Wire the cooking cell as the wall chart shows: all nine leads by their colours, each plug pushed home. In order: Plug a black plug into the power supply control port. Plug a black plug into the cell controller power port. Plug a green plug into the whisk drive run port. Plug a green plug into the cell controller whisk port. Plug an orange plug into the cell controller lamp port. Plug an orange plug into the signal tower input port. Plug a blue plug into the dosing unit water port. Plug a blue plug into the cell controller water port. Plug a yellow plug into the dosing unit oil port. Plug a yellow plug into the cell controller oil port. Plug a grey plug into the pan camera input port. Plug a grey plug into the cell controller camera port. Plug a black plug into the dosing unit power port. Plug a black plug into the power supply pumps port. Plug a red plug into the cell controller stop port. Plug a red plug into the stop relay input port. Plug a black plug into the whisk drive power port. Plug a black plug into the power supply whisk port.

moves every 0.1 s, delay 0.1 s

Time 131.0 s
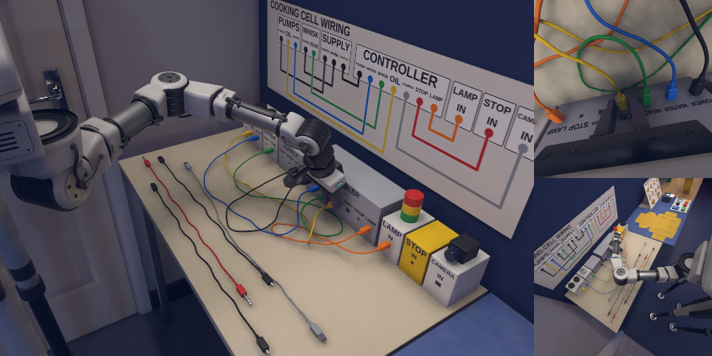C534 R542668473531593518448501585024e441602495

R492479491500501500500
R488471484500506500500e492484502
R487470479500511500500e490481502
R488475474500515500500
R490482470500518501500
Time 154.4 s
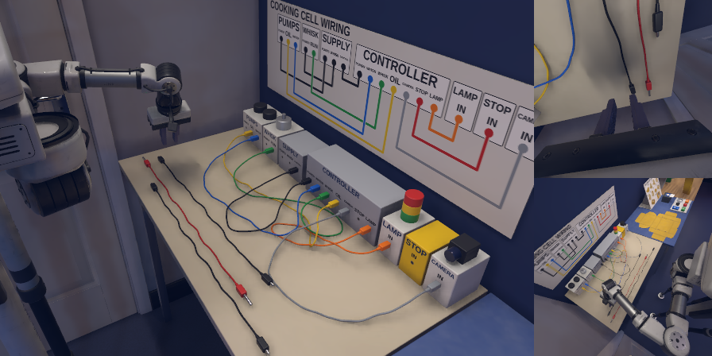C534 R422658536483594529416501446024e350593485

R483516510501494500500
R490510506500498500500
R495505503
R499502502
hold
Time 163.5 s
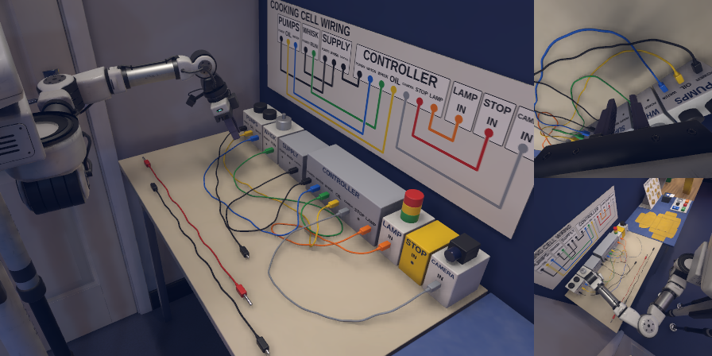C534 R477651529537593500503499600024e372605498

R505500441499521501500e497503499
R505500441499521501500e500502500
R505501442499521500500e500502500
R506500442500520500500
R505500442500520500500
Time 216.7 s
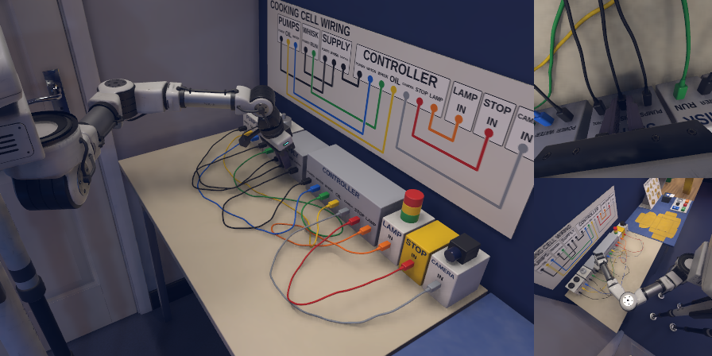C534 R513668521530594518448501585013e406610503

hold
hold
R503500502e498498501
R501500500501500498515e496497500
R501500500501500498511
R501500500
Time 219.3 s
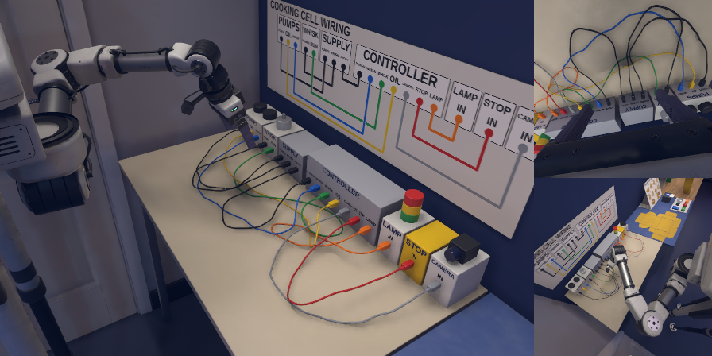C534 R482631496532593518448501586110e375590497

hold
hold
hold
hold
hold
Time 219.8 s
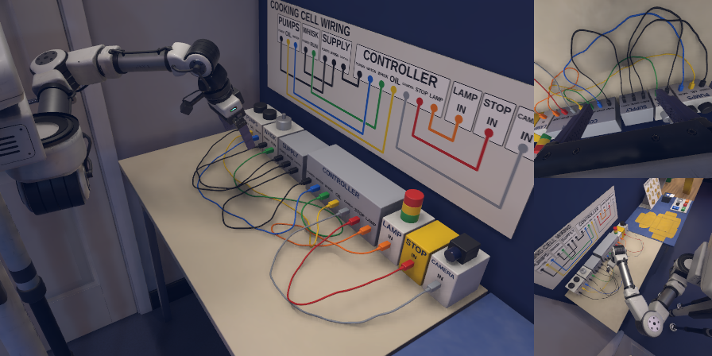C534 R481631495532593518448501586110e375590497

hold
hold
hold
hold
hold
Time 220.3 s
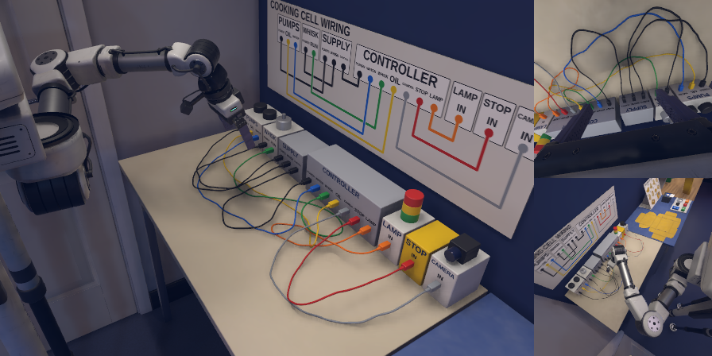C534 R481631495532593518448501586110e375590497

done
